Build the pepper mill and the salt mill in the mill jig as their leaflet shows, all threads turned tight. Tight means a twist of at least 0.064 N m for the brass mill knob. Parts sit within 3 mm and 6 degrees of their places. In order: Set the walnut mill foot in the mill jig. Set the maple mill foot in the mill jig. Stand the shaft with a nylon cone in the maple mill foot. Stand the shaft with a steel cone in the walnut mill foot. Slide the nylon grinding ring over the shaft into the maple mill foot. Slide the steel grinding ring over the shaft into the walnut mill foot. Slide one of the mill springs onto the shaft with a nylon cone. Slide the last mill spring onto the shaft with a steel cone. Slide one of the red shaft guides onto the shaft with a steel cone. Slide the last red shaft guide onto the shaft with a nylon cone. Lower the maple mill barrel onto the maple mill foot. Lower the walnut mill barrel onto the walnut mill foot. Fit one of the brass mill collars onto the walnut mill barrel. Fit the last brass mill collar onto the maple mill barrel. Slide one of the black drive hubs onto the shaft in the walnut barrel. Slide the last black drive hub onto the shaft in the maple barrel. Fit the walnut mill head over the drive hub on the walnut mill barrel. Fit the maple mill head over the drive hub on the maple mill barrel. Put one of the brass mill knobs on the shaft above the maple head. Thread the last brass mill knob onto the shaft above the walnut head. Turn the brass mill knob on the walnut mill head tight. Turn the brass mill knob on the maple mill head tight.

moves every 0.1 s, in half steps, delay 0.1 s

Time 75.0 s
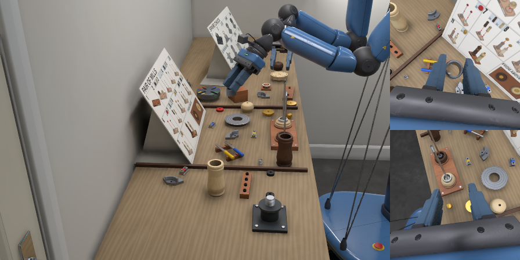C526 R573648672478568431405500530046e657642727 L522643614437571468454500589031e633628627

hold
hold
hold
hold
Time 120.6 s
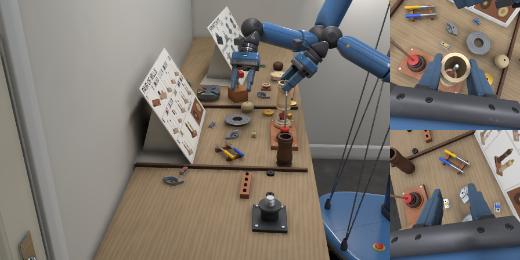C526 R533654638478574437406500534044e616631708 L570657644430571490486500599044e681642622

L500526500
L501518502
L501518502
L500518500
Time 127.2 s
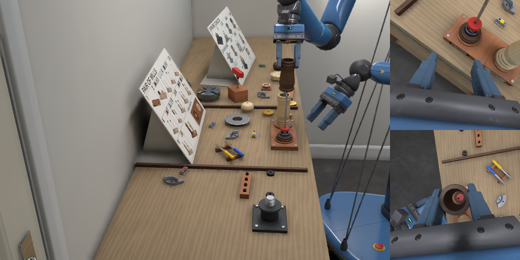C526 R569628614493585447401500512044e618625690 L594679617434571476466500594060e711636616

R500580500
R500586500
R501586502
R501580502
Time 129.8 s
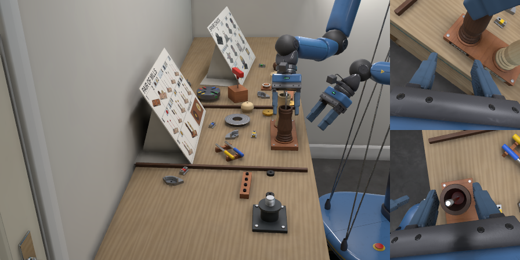C526 R569668614493585447401500512060e629634700 L594679617434571476466500594060e711637616

R501440502
R501438513499500498500
R506452532497500499500
R511474566493498500500
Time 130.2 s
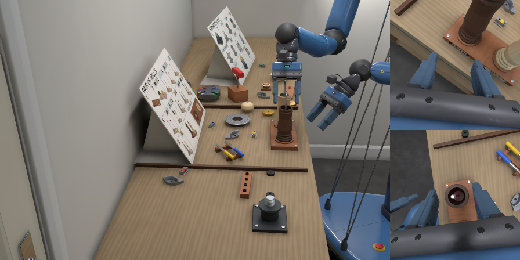C526 R569657616493584447401500512060e627633699 L594679617434571476466500594060e711636616

R515492599488498500500
R517504617487498501500
R516510622485498502500
R512518620487498501500
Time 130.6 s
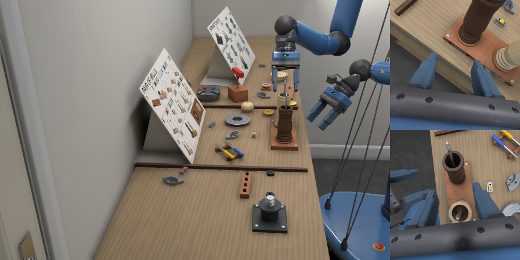C526 R572655638493579440401500511060e636638712 L594679617434571476466500594060e711637616

R508524618487498501500 L500500504
R504534616487498501500 L495502534501498494500
R501540615488498500500 L489504569503496489510
R500542616488500500500 L481506594504494488500
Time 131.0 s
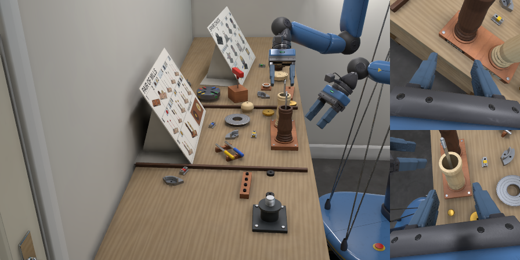C526 R574661664493573431400500510060e649641724 L593680623436573476465500594060e709637615

R499544619487500501500 L477508609507492484500
R501542618488500503500 L470506614507492484500
R500542616489500502500 L464506612507490484500
R500542616488500500500 L454506607507490484500
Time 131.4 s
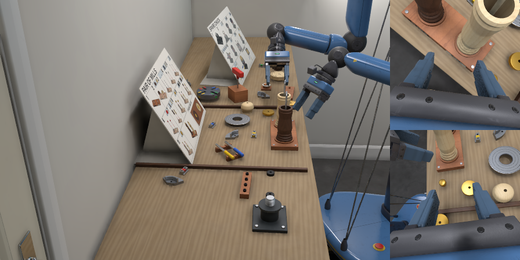C526 R573670689492565425400500510060e657642726 L588681646445580476460500592070e690641617

R500540613488500500500 L442506600508490486500
R499534600489500502500 L426506589507494489500
R500528578491500501500 L416504577505496492500
R500516545 L421502559
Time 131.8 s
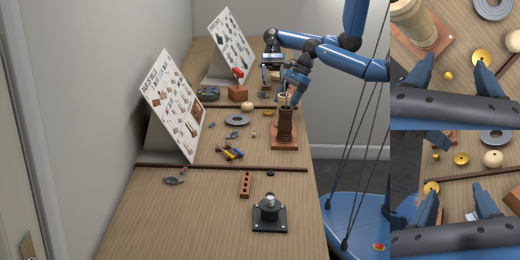C526 R573677712492558419400500510060e652642728 L573683667455586476454501589070e667640633

R501506516 L437500542502500499500
R501502502 L463500521
L489500505
hold
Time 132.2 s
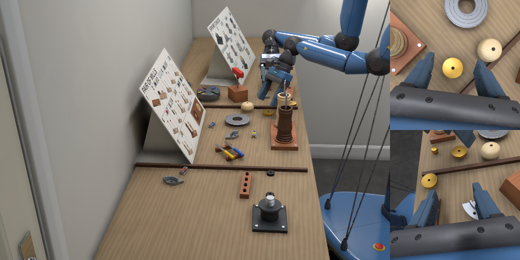C526 R573679716492557418400500510060e650641729 L562683675456587476453501588070e653634643

hold
L501522502500500500488
L502542503
L501546502
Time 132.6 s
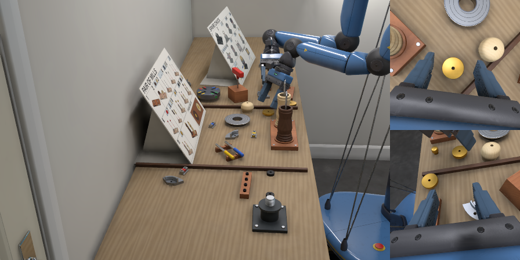C526 R573679716492557419400500510060e650641729 L562686675456587476453501588070e653634643

L500536500
L502520499
hold
hold
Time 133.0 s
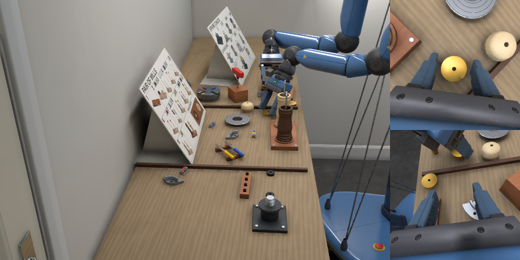C526 R573679716492558419400500510060e650641729 L562693675456587476453501588058e653634643

L500498500501500502477
L500500500
hold
hold
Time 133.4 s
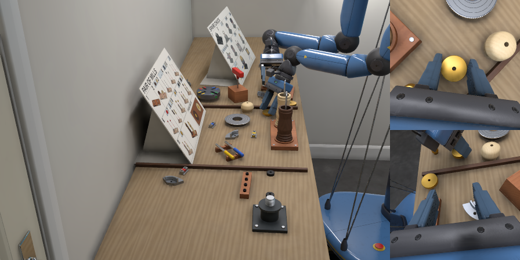C526 R573679716492557419400500510060e650641729 L562693675455586477453500588045e653635643

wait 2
L499472498
L496440490500502500500
L486420466500504500500
L478414443499506498500
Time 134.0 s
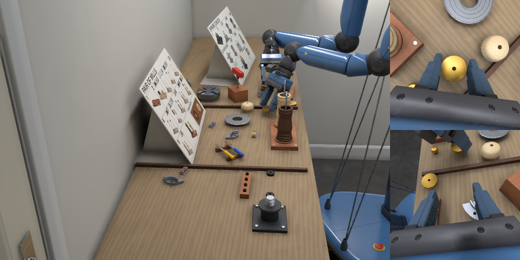C526 R573679716492557419400500510060e650641729 L562686674455586477454500589045e653635642

L475410431499506498500
L473408427500506500500
L477410422500506500500
L487414419498506501500
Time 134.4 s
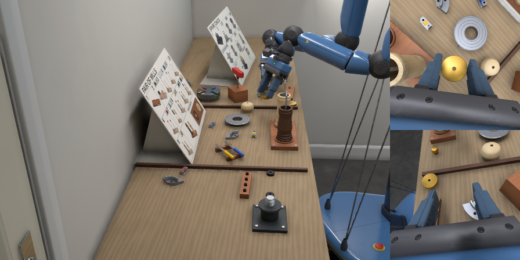C526 R573679716492557419400500510060e650641729 L557667660455587479458500591045e652635637

L507424413498506501500
L529438406500506500500
L548448404500504500500
L557454407498504501500
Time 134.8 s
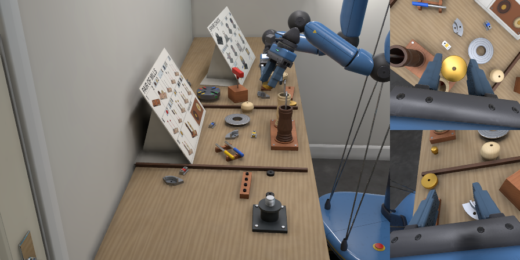C526 R573679716492557418400500510060e650641729 L558650641454587482463499593045e653637631

L553466419
L543478437499502498500
L524490466
L505498490
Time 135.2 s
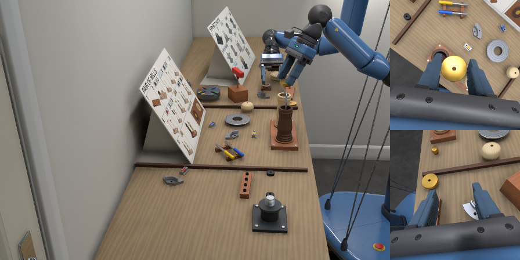C526 R574679716492557419400500510060e650641729 L569642623453586483466500594045e660639625

hold
hold
L490500480
L481504462
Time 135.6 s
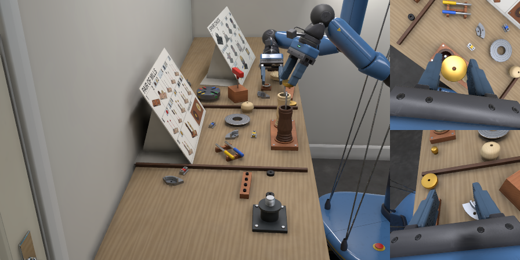C526 R573679716492557419400500510060e650641729 L570642622453587483465500594045e661639624

L483508468
L490514485
L498518497
L501526502
